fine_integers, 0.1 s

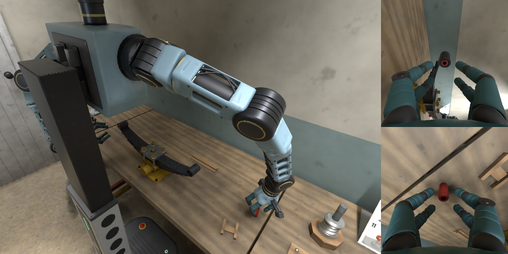R 315 -511 66, 12 18 -98, -82 57 1, 35, tips 19 -26 131, 19 26 131, -19 26 131, -19 -26 131. L 116 287 170, 99 -14 -2, 2 0 100, 40, tips 19 28 131, 19 -28 131, -19 -28 131, -19 28 131. Base. Camera -245 -627 740, 64 56 -52, 66 -75 2
31458,-51054,6564,-13594,26138,1625,3541,1893,-2592,13115,1857,2568,13116,-1857,2563,13132,-1857,-2633,13081,11606,28734,16971,12845,11157,10981,3994,1859,2764,13135,1857,-2850,13097,-1857,-2809,13130,-1857,2790,13136,0,0,0

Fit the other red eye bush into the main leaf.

32933,-49353,6005,-13881,26677,1091,3518,1894,-2597,13112,1857,2576,13110,-1857,2571,13126,-1857,-2641,13075,11619,28765,16963,12847,11158,10976,4044,1859,2758,13138,1857,-2907,13087,-1857,-2758,13129,-1857,2845,13111,9,9,1
